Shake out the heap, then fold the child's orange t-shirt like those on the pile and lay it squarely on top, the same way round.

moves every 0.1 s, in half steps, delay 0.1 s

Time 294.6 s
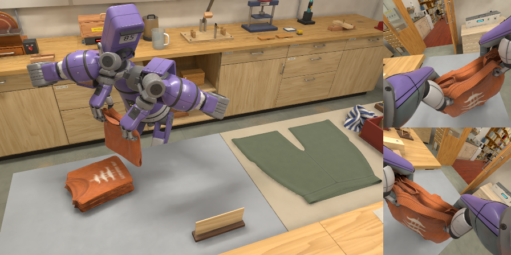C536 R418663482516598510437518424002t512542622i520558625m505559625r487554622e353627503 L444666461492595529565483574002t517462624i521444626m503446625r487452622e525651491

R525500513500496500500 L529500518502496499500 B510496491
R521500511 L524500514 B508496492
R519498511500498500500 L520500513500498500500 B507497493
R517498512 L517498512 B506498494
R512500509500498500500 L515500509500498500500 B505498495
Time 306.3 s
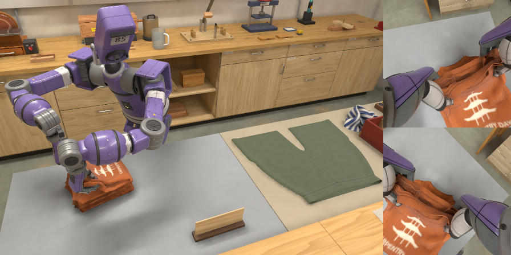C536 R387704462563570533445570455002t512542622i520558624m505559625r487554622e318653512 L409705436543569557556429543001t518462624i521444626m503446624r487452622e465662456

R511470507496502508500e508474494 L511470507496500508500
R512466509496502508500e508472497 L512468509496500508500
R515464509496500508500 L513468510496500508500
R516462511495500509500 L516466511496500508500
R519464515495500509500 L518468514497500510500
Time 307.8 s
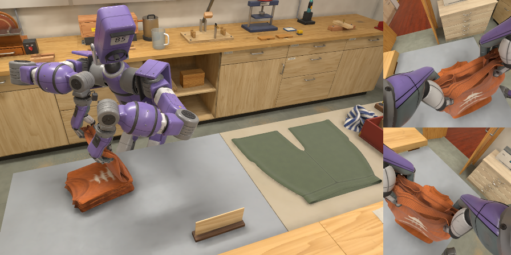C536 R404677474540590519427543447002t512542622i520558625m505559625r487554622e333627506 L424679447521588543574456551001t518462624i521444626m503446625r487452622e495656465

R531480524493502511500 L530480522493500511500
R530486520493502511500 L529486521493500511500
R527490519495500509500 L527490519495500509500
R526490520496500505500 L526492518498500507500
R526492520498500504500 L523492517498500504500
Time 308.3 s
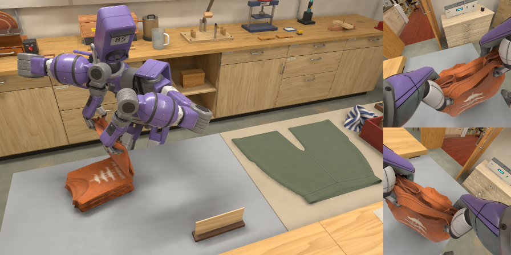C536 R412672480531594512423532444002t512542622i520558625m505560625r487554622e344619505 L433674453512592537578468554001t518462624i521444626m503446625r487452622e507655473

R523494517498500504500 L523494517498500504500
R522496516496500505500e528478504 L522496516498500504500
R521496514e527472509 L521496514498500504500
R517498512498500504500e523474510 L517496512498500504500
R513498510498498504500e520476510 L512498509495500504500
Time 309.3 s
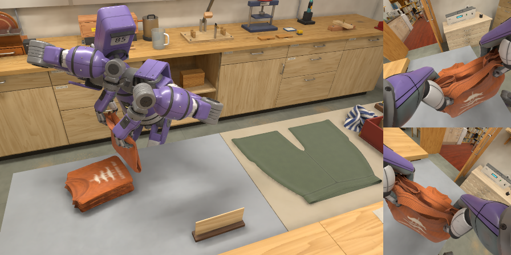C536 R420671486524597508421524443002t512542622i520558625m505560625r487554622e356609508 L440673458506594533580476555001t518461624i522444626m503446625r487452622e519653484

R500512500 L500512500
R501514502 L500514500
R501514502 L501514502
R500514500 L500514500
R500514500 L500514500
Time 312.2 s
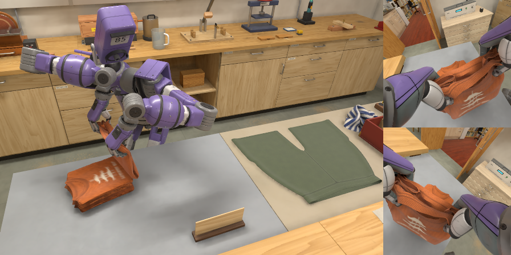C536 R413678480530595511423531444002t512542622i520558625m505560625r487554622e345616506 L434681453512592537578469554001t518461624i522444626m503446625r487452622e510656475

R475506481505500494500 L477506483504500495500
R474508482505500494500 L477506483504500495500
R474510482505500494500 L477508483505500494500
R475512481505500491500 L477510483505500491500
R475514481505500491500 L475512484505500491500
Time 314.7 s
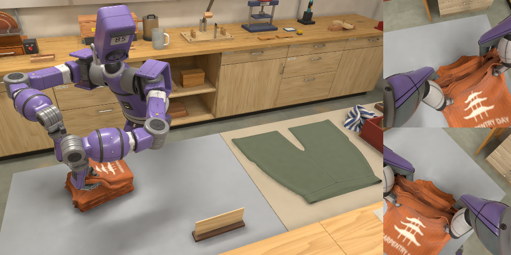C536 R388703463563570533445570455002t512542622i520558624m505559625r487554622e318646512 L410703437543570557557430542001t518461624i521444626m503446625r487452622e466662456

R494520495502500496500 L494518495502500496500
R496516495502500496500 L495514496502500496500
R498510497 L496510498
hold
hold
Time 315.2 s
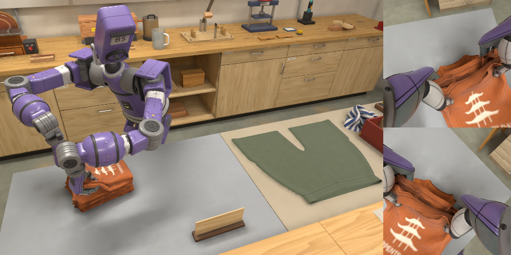C536 R387707462565567535448573457002t512542622i520558624m505559625r487554622e318650512 L408708436545567558554427542001t518461624i522444626m503446625r487452622e462664456

hold
L500500500502500499500
hold
hold
hold
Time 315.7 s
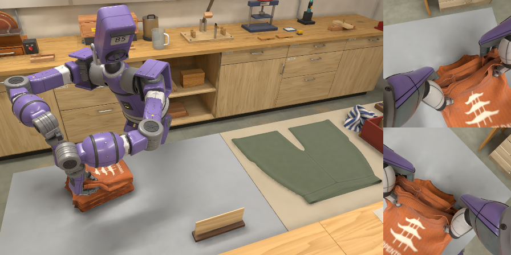C536 R387707462565567535448573457002t512542622i520558624m505559625r487554621e318650512 L408708436546567559554427541001t518461624i521444626m503446625r487452622e462664456

R497504500 L499502498
R496508498499500498500 L496506498
R495510496 L495510496502500499500
R492510496500498497500 L494510495
R492510496 L494510495500500497500
R495510496 L495508496
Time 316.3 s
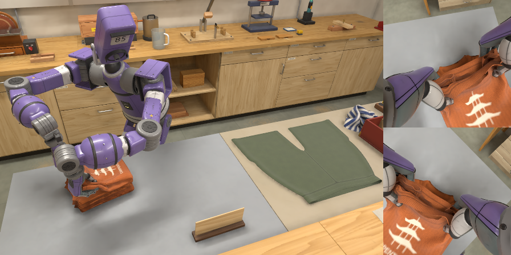C536 R385709461566566535449574456002t512542622i520558625m505559625r487554621e317652513 L407709435546566559553426541001t518461624i522444626m503446625r487452622e459664456

hold
hold
hold
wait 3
R501498502t508534480i500478490m499487495 L501498502t503461478i498526487m502512494r500499500
R502496503t506520490i501489495m499495497r500506501 L502496503t501476489i499514494m501503498r499492501
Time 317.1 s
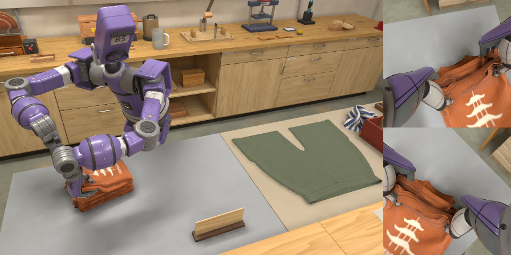C536 R385710461566566535449574456002t512542622i520558625m505559625r487554621e317652513 L407710435547566559553426541001t518461624i521444626m503446625r487452622e459664456

R502494503t503494500i501506500m499507500r500513501 L504494502t498503499i500494499m500489500r500483501
R502494503t502480502i500515501m500514500r500517500 L504494502t497518501i500484500m499485500r500481500
R504494502t502476503i499516501m500514501 L502496503t497521501i499483500m500483500r501487499
R504494502t501481502r500508499 L502496503t498518501i499486500r500490499
R505494504t500493500i500503500m500502500 L504494502t500506500i500496500m500495501r500494500
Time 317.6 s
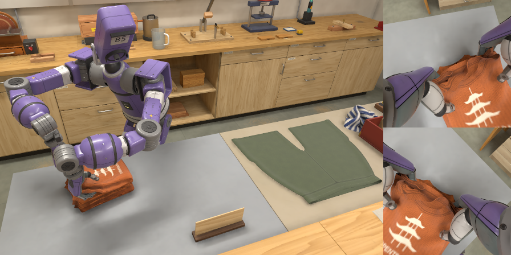C536 R386708462566566535449574456039t515520625i521574626m504574625r487572622e317652513 L408709435547566559553426541038t515480625i521426626m504427625r488430621e460664456

R504496505t499500500 L505494504t501500500
R502496503t500502500 L505494504t500498500i500502500m500501500
R502496503i500499500 L504496502
L502494503e503492498
Re500492500 L502494503e506488498
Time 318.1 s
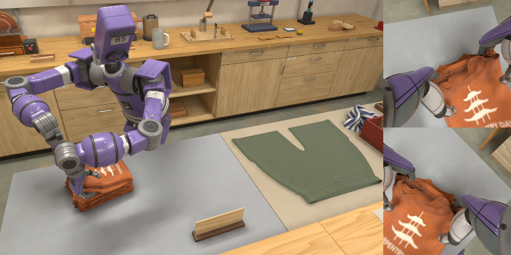C536 R387707462566566535449574456038t515520625i521574626m504574625r487574621e317651513 L409707436547566559553426541038t515480625i521426626m504427625r487426622e462663456

R500498500 Le504490499
hold
hold
R500502500
hold
hold
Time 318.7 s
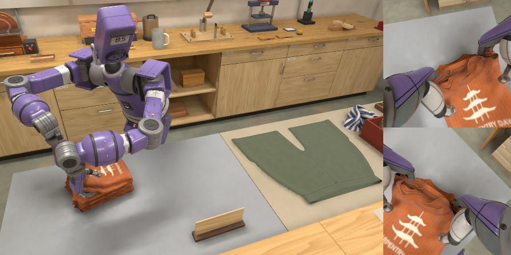C536 R387707462566566535449574456038t515520625i521573626m504574625r487574621e317650513 L409707436547566559553426541038t515480625i521426626m504427625r487426622e462662456

hold
R496500498498500501500 L497502500500500503500
R495502496497500502500 L493504498498500504500
R492502496496500505500 L492504496496500505500
R491502495495500506500 L489504496495500506500
R489502493495500506500 L489506496493500508500
R488504494495502506500 L488506494493498508500
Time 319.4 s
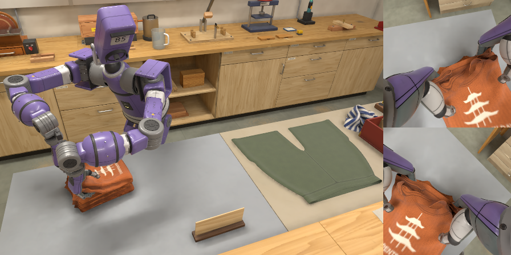C536 R385708461564569533447571454038t515520625i521573626m504574625r487574621e317649513 L407708436544569558556429543038t515480625i521426626m504427625r487426622e463663456

R487504493493502508500 L488504494493498508500
R485502491493500508500 L485504494493500508500
R485502491492500509500 L485506494492500509500
R485504491493500511500 L482506493492500509500
R485504491491500512500 L484504492492500509500
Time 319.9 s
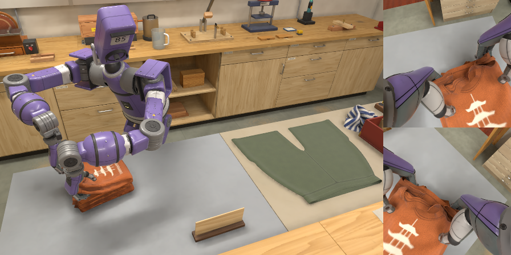C536 R381709459558576528441563450038t515520625i521573626m504574625r487574621e316648513 L403710434538576552561437548038t515480625i521427626m504427625r487426622e464664456

R485504491490500510500 L483504491491500512500
R483504491490500510500 L484504489491500512500
R481504489492500509500 L481504489492500509500
R481504489493500508500 L480504487493500508500
R483504488495500506500 L480506487495500506500
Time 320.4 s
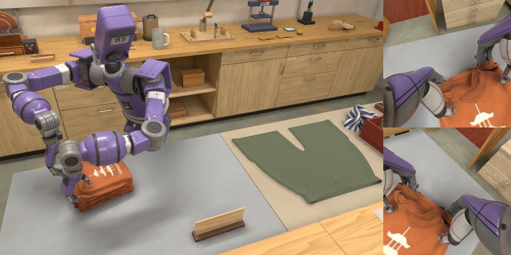C536 R376710456551583522436554445038t515520625i521573626m504574625r487574621e316646514 L398711431531583547566446552038t515480625i521427626m504427625r487426622e464665456

R482504486495500506500 L482506486495500506500
R482504486495500506500 L481506485495500506500
R481504485495500506500 L479504486495500506500m499498501r500499500
R481502485496500505500 L478504484496500505500m499497501
R481502485498500504500 L479504483497500502500m500497501
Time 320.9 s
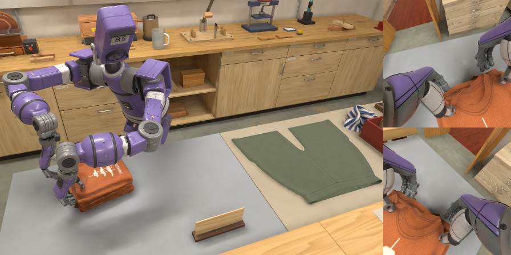C536 R372711453546587519433548443038t515520625i521573626m504574625r487574621e316646514 L393712427526586543569452554037t515480625i521427625m504429625r487426622e461666456

R479502486497500502500 L481502485497500502500
R479502486497500502500 L479498486497500502500m501500500
R479500486497500502500 L481498485497500502500
R481500485e502494499 L481500485497500502500
R481500485498500504500 L481500485498498504500
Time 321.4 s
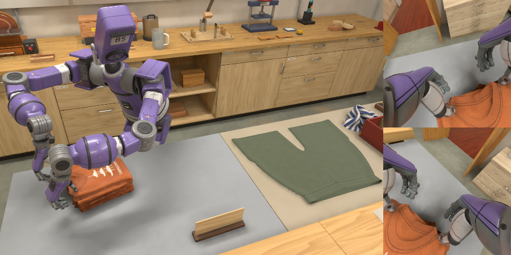C536 R365712449544588516432545442038t515520625i521573626m504574625r487574621e315646515 L387713423524588541570455555038t515480625i521427625m504426626r487426622e454665456

R483498488 L482500486498500504500
R484500489497500502500 L483498488497500502500
R484500489 L484498489497500502500
R484498489497500502500 L487496490497500502500
R487494490498500504500 L487494490497500502500
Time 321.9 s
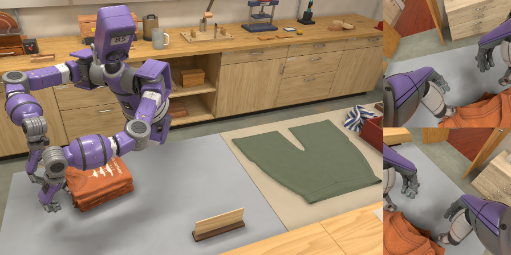C536 R361712446542590515431542441038t515520625i521573626m504574625r487574621e315646515 L382712420522589539571458557038t515480625i521427625m505426626r487426622e450665457

R488490491498500504500 L487492490497500502500
R489490493497500502500 L491492492498500504500
R489490493497500502500 L492492493498500504500
R492492493 L492492493
R494492495498500501500 L492492493498500501500
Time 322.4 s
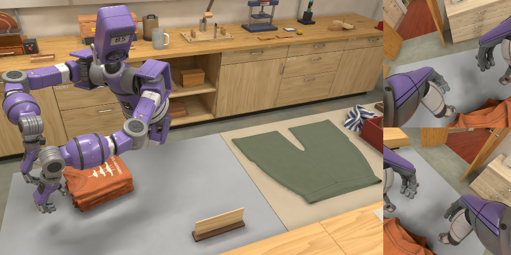C536 R358709443539591513430539440038t515520625i521573626m504574625r487574621e315645515 L379710417519591537572462557038t515480625i521427625m505426626r487426622e447663457

R496496498498500501500 L495494496498500501500
hold
hold
hold
R500488500498502501500t500494500i500505500m500505500r500506500 L501488502t500505500i500495500m499495500r500495500
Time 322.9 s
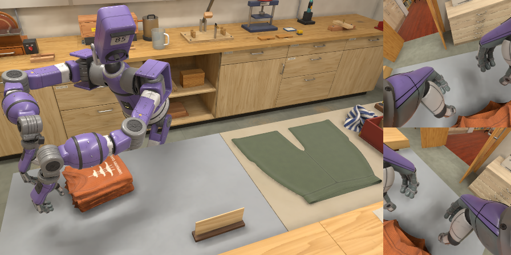C536 R357709443538591512430538440038t515520625i521573626m504574625r487574621e315645515 L378709416518591536573462558038t515480625i521427625m505426626r487426622e446663457

R501476502t500489500i500511500m500511500r500511500 L503476500498502501500t500511500i500489500m499490500r500489500
R504466505498502501500t500484500i500516500m500515500r500515500 L504466502t500515500i500485500m500485500r500485500e509478495
R505466506t500483500i500517500m500517500r500517500 L504462502498502501500t500517500i500483500m500483500r500483500
R506462505500502503500t500482500i500517500m500517500r500514500 L507456502498502501500t500518500i500483500m500483500r500483500
R508458507t500483498i500513499m500517500r500517500e506472501 L508456504498502501500t501518498i500484498m500483499r500484500
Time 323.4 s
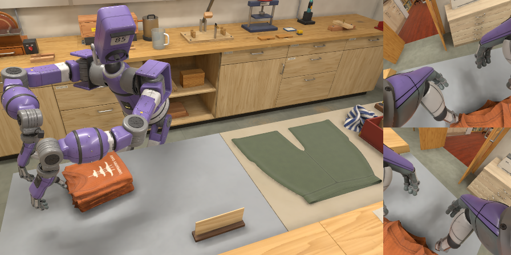C536 R358702443538592511428536441076t515502625i521593626m504592625r487593622e315642516 L379702417518592535574464557075t515498625i521408626m504408626r487407622e448659456

R510456510498504501500i500509498e502468506 L511454504498502501500i500490498r500489500
R509456511498504501500i500505499 L511454504498502501500
R510460513 L512456506498502501500i500498500
R513458513498502501500 L515456506498502501500
R514458515498500504500 L519460508498500504500
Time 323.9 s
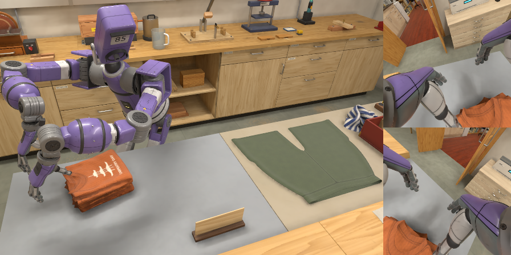C536 R360689446536593508426534442096t515488623i521606624m503606625r487607622e315634517 L383689418517593533575466556096t516512623i521394624m504394625r487393622e452653455

R515458516498498504500 L520458513498498504500
R517460519497496502500 L524460514497496502500
R519462521497496502500 L523460517497496502500
R521462524497494502500 L527462522498496501500
R525462526498494504500e506472508 L531462524500496503500
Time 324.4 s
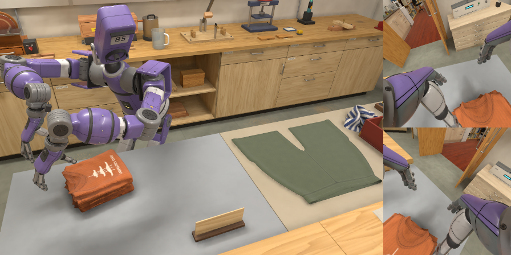C536 R365678452533594506427530439096t515488623i521606624m503606625r487607622e316628519 L389678422514594531574470560096t516513623i521394624m504394625r487393622e461651455

R525466526500496503500e509468508 L532466526498496504500
R526468528498496501500e508474507 L532468528498496504500
R528468529497496502500 L533470530498496501500
R526470530498496504500 L534472532498496501500
R526476528500496503500 L534476532e543490510
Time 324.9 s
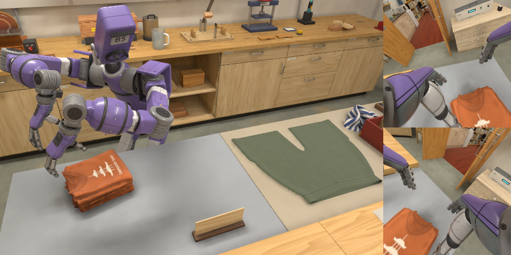C536 R371670458530595506428527436096t515488623i521606624m503606625r487607622e317622521 L396670429510595529573473563096t516513623i521394624m504394625r487393622e470649456

R526478528498496501500 L535478529500498503500
R525480526498498501500 L531482527500498503500
R524480524498498501500 L528484526498498501500
R523486523498498501500 L527488525498498501500
R519490521 L523490520
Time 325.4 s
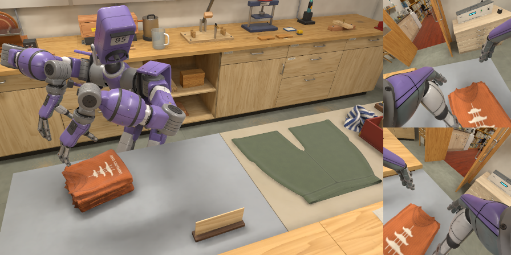C536 R379665466529596505429524433096t515488623i521606624m503606625r487607622e320617522 L406665437507596527572476565096t516513623i521394624m504394625r487393622e482648459

R510494510501498502500 L514494512500498500500
R502498503
R500500500500500500500
hold
hold
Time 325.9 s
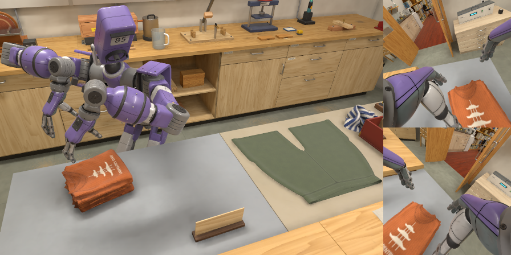C536 R380664467528596505430524433096t515488623i521606624m503606625r487607622e320616522 L408664438507596527571476566096t516513623i521394624m504394625r487393622e484648460

hold
hold
hold
hold
hold
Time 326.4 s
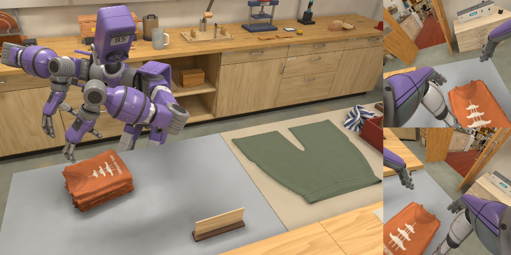C536 R380664467528596505430524433096t515488623i521606624m503606625r487607622e320616522 L408664438507596527571476566096t516513623i521394624m504394625r487393622e484648460

hold
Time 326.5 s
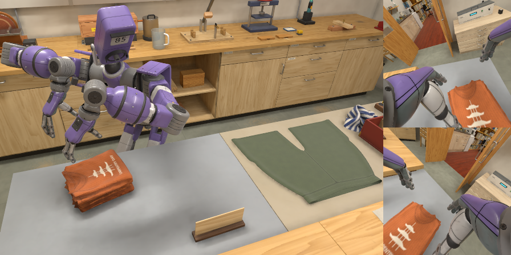C536 R380664467528596505430524433096t515488623i521606624m503606625r487607622e320616522 L408664438507596527571476566096t516513623i521394624m504394625r487393622e484648460

hold
hold
hold
hold
hold
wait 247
done
